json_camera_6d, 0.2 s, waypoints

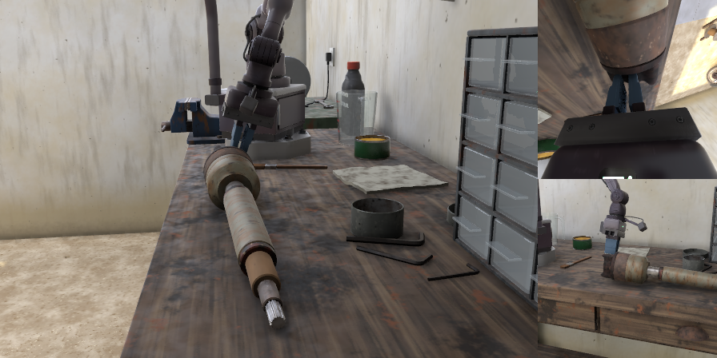R -57 -67 1025, -27 92 28, -95 -21 -22, 8. Camera 1169, -2 -97 -25
{"arm": {"position": [-0.057, -0.067, 1.025], "rotation": [0.146, 0.326, -0.934, -0.951, -0.214, -0.223], "gripper": 0.008}}

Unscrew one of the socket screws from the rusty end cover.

{"arm": {"position": [-0.053, -0.063, 1.029], "rotation": [0.147, 0.338, -0.930, -0.731, -0.596, -0.332], "gripper": 0.000}}
